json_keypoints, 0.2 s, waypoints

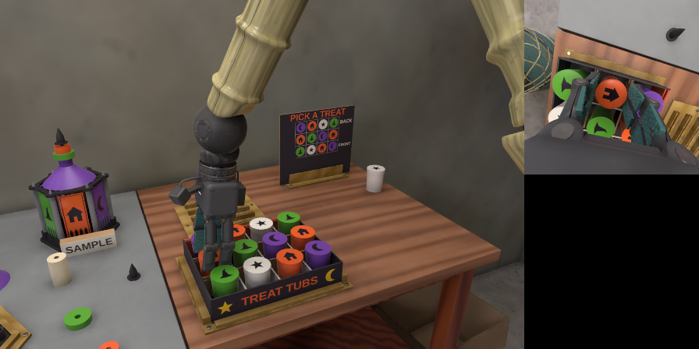R 560 -439 880, 9 9 -99, 64 -77 -1, 51. Base. Camera 288 124 1302, 27 -87 -40, -96 -29 -1
{"arm": {"points": [548.6, -450.1, 999.3, 537.2, -411.9, 880.7, 582.5, -466.6, 879.9]}, "base": [0.0, 0.0, 0.000]}

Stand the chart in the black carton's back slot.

{"arm": {"points": [548.6, -450.1, 1014.3, 537.6, -412.9, 895.6, 582.0, -465.6, 895.0]}, "base": [-0.3, 0.0, 0.000]}
